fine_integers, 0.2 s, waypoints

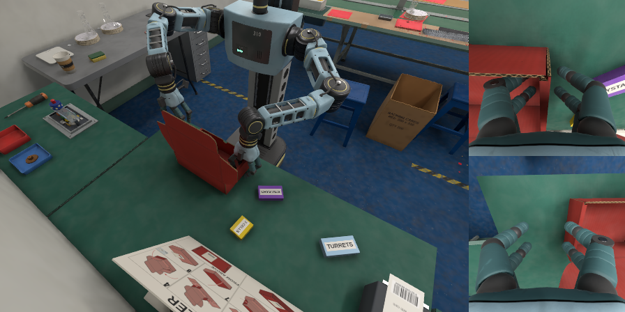R 559 -51 917, -1 10 -100, 2 100 10, 52, tips 19 -35 131, 19 34 131, -19 34 131, -19 -34 131. L 569 263 831, 14 0 -99, 0 100 0, 32, tips 19 23 130, 19 -25 130, -19 -26 130, -19 20 130. Base. Camera 968 498 1489, -51 -36 -78, -56 83 -1
55900,-5098,91687,-332,-31299,-1505,5247,1870,-3454,13113,1857,3413,13131,-1857,3375,13115,-1857,-3423,13094,56857,26251,83078,54,30040,65,3165,1859,2265,12987,1857,-2519,12969,-1857,-2592,13011,-1857,2019,12973,0,0,0

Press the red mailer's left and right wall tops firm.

58718,-1982,90710,-136,-31421,-808,5285,1870,-3432,13111,1857,3451,13134,-1857,3336,13108,-1857,-3386,13091,56856,26283,83057,56,30047,55,5099,1858,3327,13042,1857,-3373,13095,-1857,-3438,13138,-1857,3327,13037,0,0,2
